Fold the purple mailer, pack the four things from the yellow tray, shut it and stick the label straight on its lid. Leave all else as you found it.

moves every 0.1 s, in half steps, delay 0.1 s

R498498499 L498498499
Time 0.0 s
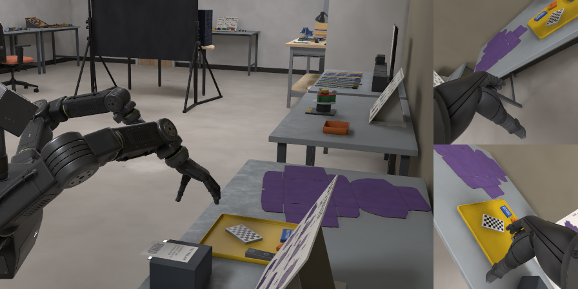C515 R491623577500600500600500506081t513490603i518589604m503590605r489590602l476588586e428577511 L446621673500600500400500494081t513510603i518411604m503410605r489410602l476412586e352596691

R498496499 L498496499
R498492499e502494501 L498492499e502492501
R497484496e502486501 L497484496e502484501
R497474496e500476500 L497474496e502474501
R497466496e500468500 L497466496e502468501
R498458499e501460503 L498456499e502458501
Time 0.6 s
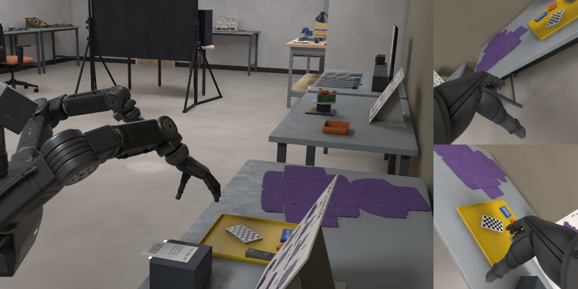C515 R491621577500600500600500506081t513490603i518589604m503590605r489590602l476588586e428575511 L446619673500600500400500494081t513510603i518411604m503410605r489410602l476412586e353594691

R498450499e501452503 L498448499e502450501
R498442499e501448503 L498440499e503444499
R497434496e499446502 L496434498e502440496
R497434496e499448502 L497436496e502442496
R499440497e499450502 L497442496e503446499
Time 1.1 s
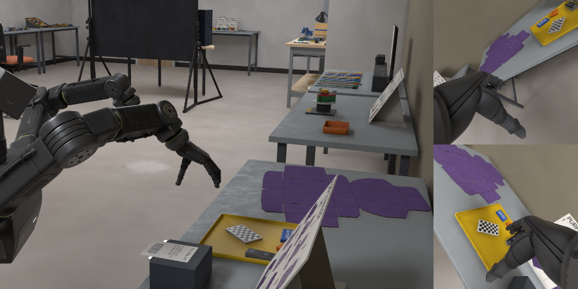C515 R491610578500600500600500506081t513490603i518589604m503590605r489590602l476588586e427565511 L446608673500600500400500494081t513510603i518411604m503410605r489410602l476412586e353584691

R499446497e501450503 L499446497e502450501
R498448499e502450501 L498446499e502450501
R496450498e502450501 L498448499e502450501
R496448498e502450501 L496448498e500448500
R497450496e502450501 L497450496e502448501
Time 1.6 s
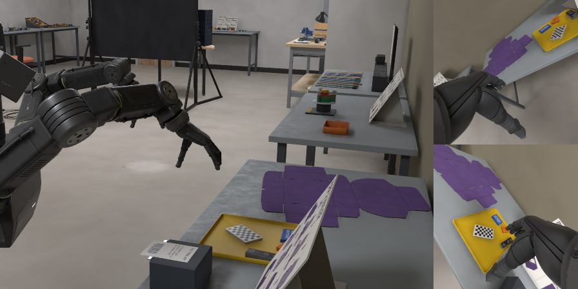C515 R491598578500600500600500506081t513490603i518589604m503590605r489590602l476588586e427554511 L446596673500600500400500494081t513510603i518411604m503410605r489410602l476412586e353573691

R499446497e502448501 L497446496e502446501
R499444497e502446501 L499442497e502446501
R498444499e501446503 L498444499e502444501
R496444498e501446503 L498442499e500444500
R496446498e502448501 L496444498e500446500
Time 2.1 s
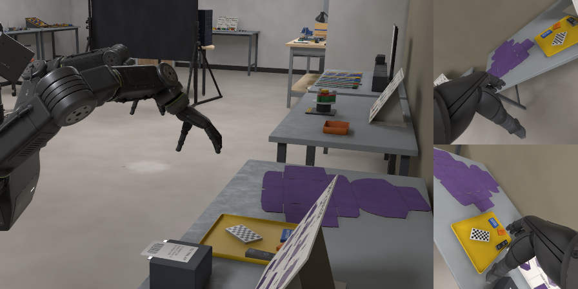C515 R491587577500600500600500506081t513490603i518589604m503590605r489590602l476588586e427543511 L446585673500600500400500494081t513510603i518411604m503410605r489410602l476412586e353562691

R497446496e502448501 L497444496e502446501
R499444497e502448501 L497444496e502446501
R499444497e501446503 L497446496e502446501
R498442499e501446503 L496442498e502444501
R496444498e501446503 L496444498e502444501
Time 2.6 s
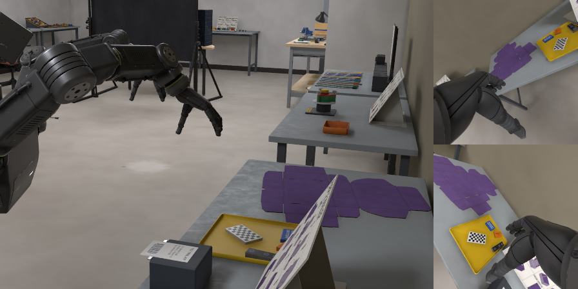C515 R491576577500600500600500506081t513490603i518589604m503590605r489590602l476588586e427531511 L446574673500600500400500494081t513510603i518411604m503410605r489410602l476412586e353550691

R496442498e502446501 L498442499e503444499
R497446496e502446501 L499444497e502446501
R497444496e502446501 L499444497e502444501
R497444496e502446501 L497444496e500444500
R497442496e501446503 L496442498e500444500
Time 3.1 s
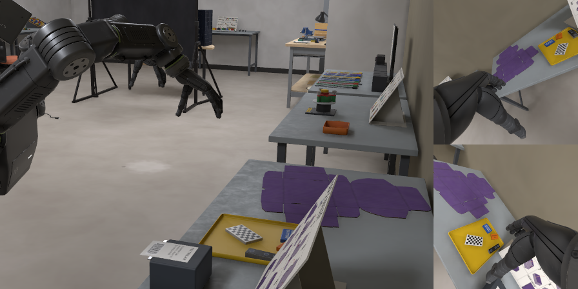C515 R491564578500600500600500506081t513490603i518589604m503590605r489590602l476588586e427520511 L446562673500600500400500494081t513510603i518411604m503410605r489410602l476412586e353539691

R496442498e501446503 L496442498e500446500
R498444499e501446503 L496444498e502446501
R498444499e501446503 L497444496e502444501
R499444497e502446501 L497442496e503444499
R497444496e502446501 L497442496e503444499
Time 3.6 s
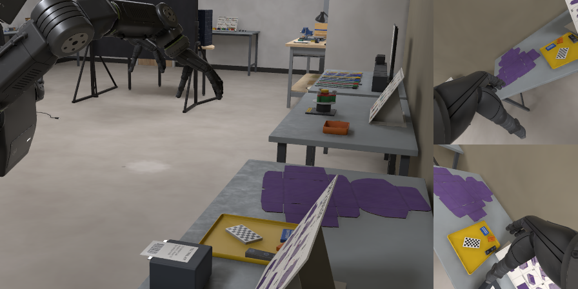C515 R491552578500600500600500506081t513490603i518589604m503590605r489590602l476588586e427508511 L446550673500600500400500494081t513510603i518411604m503410605r489410602l476412586e353527691

R497442496e502446501 L496442498e503444499
R497444496e502446501 L496444498e502444501
R497442496e501446503 L496442498e502444501
R496446498e501446503 L499444497e503446499
R496448498e502448501 L499448497e502448501
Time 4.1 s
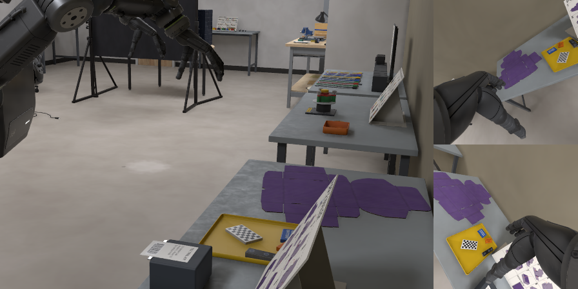C515 R491541577500600500600500506081t513490603i518589604m503590605r489590602l476588586e427496511 L446539673500600500400500494081t513510603i518411604m503410605r489410602l476412586e353515691

R496456498e504450502 L497456496e501450503
R497464496e504458500 L496466498e499460502
R497474496e504470502 L496474498e499470502
R497484496e502484501 L496482498
hold
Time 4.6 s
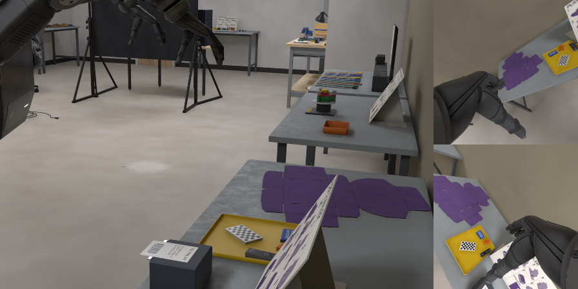C515 R491532577500600500600500506081t513490603i518589604m503590605r489590602l476588586e428486511 L446530673500600500400500494081t513510603i518411604m503410605r489410602l476412586e352506691

hold
hold
hold
B501502499
B504507498
R498498499 B507513496
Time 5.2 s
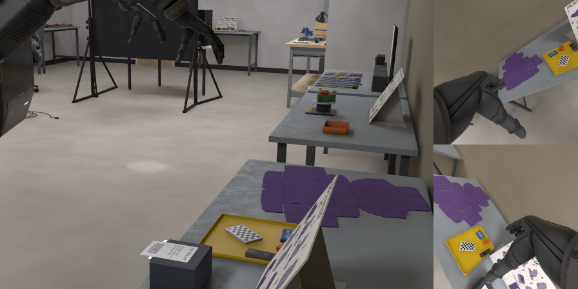C515 R491531577500600500600500506081t513490603i518589604m503590605r489590602l476588586e428485511 L446529673500600500400500494081t513510603i518411604m503410605r489410602l476412586e353505691

L501502503 B511518493
B514523491
B517528490
B519533488
B522538486
